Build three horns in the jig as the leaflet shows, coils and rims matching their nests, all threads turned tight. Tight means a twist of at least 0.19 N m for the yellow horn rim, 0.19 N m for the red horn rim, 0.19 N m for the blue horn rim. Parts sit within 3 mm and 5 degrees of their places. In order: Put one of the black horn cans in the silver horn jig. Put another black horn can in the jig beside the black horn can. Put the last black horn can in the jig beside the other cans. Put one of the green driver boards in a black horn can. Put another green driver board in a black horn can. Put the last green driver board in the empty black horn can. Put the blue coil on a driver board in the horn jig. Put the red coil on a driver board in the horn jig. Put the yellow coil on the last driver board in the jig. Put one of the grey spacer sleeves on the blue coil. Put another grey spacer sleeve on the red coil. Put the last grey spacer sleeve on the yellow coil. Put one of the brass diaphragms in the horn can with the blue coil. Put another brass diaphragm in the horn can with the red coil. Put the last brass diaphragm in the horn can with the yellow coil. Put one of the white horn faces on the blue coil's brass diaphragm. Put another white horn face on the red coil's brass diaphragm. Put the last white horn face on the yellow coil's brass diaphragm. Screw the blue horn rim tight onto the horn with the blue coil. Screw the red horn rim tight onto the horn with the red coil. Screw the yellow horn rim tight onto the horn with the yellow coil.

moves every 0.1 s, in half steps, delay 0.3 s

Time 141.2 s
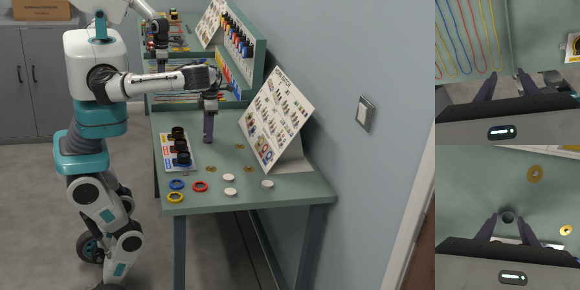C529 R498724660500600500519500402058e487632590 L444700729500600500520500402060e394612782

R500500500500500500460
R500500500500500500460
hold
R500500500500500500460
R500500500500500500490
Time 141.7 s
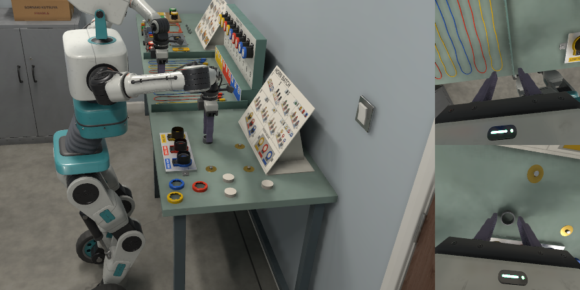C529 R498725660500600500519500402058e488633590 L444700729500600500520500402060e394612782

R500498500500500500490
R500486500500500500490
R498472501
R491448502
R480432500
